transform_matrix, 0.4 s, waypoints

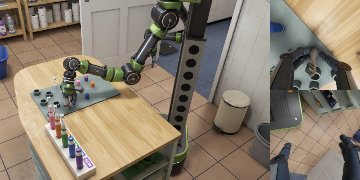R 185 -219 760, 36 0 -93, 93 0 36, 126, tips 0 -75 146, 12 74 147, -12 74 147. L 534 493 853, -1 -7 -100, 9 99 -7, 21, tips 0 20 145, 12 -19 146, -12 -19 146. Base. Camera 103 1579 1806, 6 -80 -59, -99 -12 6
right matrix: -0.003 0.931 0.365 0.185 1.000 0.003 0.002 -0.219 0.000 0.365 -0.931 0.760; gripper: 0.126; thumb: 0.000 -0.075 0.146; index: 0.012 0.074 0.147; middle: -0.012 0.074 0.147
left matrix: -0.996 0.093 -0.007 0.534 0.093 0.993 -0.066 0.493 0.001 -0.066 -0.998 0.853; gripper: 0.021; thumb: 0.000 0.020 0.145; index: 0.012 -0.019 0.146; middle: -0.012 -0.019 0.146
base: 0.000 0.000 0.000

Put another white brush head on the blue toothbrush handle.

right matrix: -0.004 0.931 0.366 0.184 1.000 0.003 0.002 -0.219 0.001 0.366 -0.931 0.760
left matrix: -0.996 0.093 -0.007 0.534 0.093 0.993 -0.065 0.493 0.001 -0.066 -0.998 0.853; gripper: 0.009; thumb: 0.000 0.013 0.145; index: 0.012 -0.014 0.146; middle: -0.012 -0.014 0.146
